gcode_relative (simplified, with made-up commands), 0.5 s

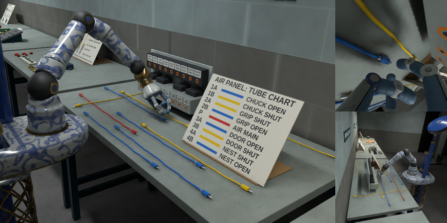R 575 -62 39, 18 -62 -77, 22 -73 64, 29, tips 0 29 103, 17 10 146, -17 10 146. Base. Camera -276 -1269 609, 55 76 -36, 81 -58 2

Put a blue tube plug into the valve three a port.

G91 G1 X-3.3 Y3.6 Z-15.7 A11.8 B3.4 C2.6 S28.8
